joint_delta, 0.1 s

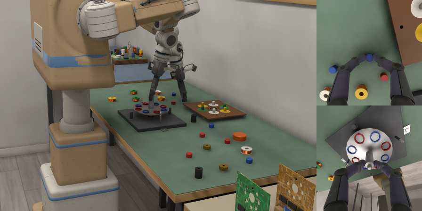R joints 102 -7 -112 89 -59 21 -51, 303 5 98, -18 11 -98, -50 -86 0, 16, tips 0 -16 146, 0 17 146. L joints 91 10 -127 61 -46 7 -137, 544 190 19, 25 -7 -97, -26 -96 0, 14, tips 0 17 146, 0 -14 146. Torso joints 559. Base. Camera -310 -1436 543, 39 87 -30, 92 -40 3

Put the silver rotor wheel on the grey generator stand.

R475494482485511482490485t500513494i500481492 L500500500500500500500486t500488495i500518493 B500500500
